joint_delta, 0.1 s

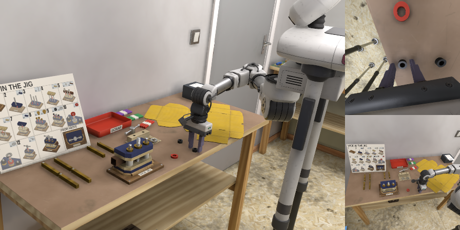R joints 61 93 -95 143 -92 84 2, 530 53 839, 0 0 -100, 98 -18 0, 36. Torso joints 601. Base. Camera -56 1377 1547, 44 -82 -37, -86 -50 9

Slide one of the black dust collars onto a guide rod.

R499488487499482501501500 T503
